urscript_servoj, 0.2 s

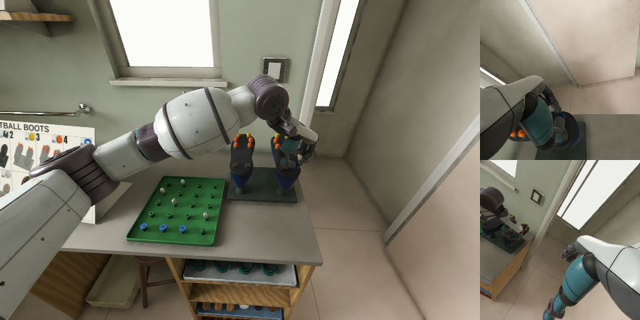R joints 105 82 -17 124 -85 110 -142, 469 -433 469, 0 0 -100, 100 0 0, 119, tips 21 -14 152, 30 130 154, 6 130 155. L joints 107 22 -68 101 71 -72 13, 715 -145 157, 0 0 -100, -48 88 0, 3, tips 24 -40 134, 27 -72 136, 9 -55 81. Torso joints 369. Base. Head 3 36. Camera 243 5 514, 81 4 -59, 5 -100 0
servoj([1.8296, 1.4324, -0.2934, 2.1639, -1.4754, 1.9134, -2.4718]) # right
rq_move(0) # right
set_thumb([0.021, -0.014, 0.152]) # right
set_index([0.030, 0.130, 0.154]) # right
set_middle([0.006, 0.130, 0.155]) # right
servoj([1.8747, 0.3910, -1.1925, 1.7566, 1.2443, -1.2529, 0.2211]) # left
rq_move(248) # left
set_thumb([0.024, -0.040, 0.134]) # left
set_index([0.027, -0.072, 0.136]) # left
set_middle([0.009, -0.055, 0.081]) # left
set_torso([0.369])
set_base([0.000, 0.000, 0.0000])
set_head([0.0528, 0.6278])

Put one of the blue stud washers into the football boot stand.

rq_move(245) # left
set_thumb([0.024, -0.039, 0.134]) # left
set_index([0.027, -0.073, 0.136]) # left
set_middle([0.009, -0.055, 0.080]) # left
set_base([0.000, 0.000, -0.0001])
